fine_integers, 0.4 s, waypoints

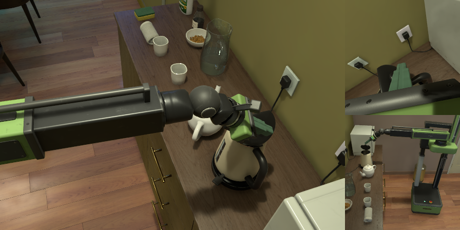R 135 -949 1154, 7 -78 -63, -98 7 -20, 0. Camera -358 -583 1858, 63 -13 -77, -15 -99 4
13508,-94865,115391,15834,-18820,9658,0

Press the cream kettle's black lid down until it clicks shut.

18751,-94070,114067,15917,-18734,9761,0
